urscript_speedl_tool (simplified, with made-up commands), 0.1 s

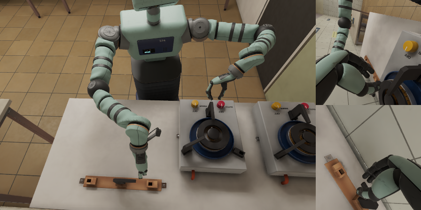R -92 745 161, -17 99 2, 12 4 -99, 21, tips 13 23 104, 18 56 106, 4 56 105. L 221 645 426, -6 86 -50, 100 4 -6, 21, tips 12 -22 105, 18 -56 106, 3 -56 105. Base. Camera 1673, -3 85 52, 100 4 0

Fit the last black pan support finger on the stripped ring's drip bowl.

right: speedl(in_tool([-0.153, 0.060, 0.104, 0.05, -0.60, 0.37]), a=5)
right: rq_move(189)
right: set_thumb([0.000, 0.000, 0.000])
right: set_index([0.000, 0.000, 0.000])
right: set_middle([0.000, 0.000, 0.000])
left: speedl(in_tool([0.000, 0.000, 0.000, 0.00, 0.00, 0.00]), a=5)
left: rq_move(188)
left: set_thumb([0.000, 0.000, 0.000])
left: set_index([0.000, 0.000, 0.000])
left: set_middle([0.000, 0.000, 0.000])
set_base([0.000, 0.000, 0.00])
